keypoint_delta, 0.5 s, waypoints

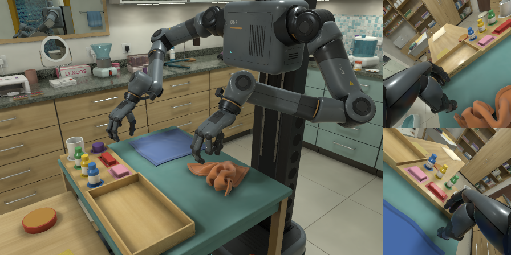R -277 469 1045, -1 100 0, -74 -1 -68, 51, tips 17 13 124, 27 80 125, 6 80 125, -13 41 66. L 41 405 753, -1 100 1, 80 0 60, 50, tips 17 -13 124, 26 -79 125, 6 -79 124, -13 -41 67. Base. Camera 544, -1 39 92, 100 2 0

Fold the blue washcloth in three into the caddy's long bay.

R519523562503499504503500491t500500500i500500500m500500500r500500500 L422531588506500499492500504t500500500i500499500m500499500r500501500 B500500500
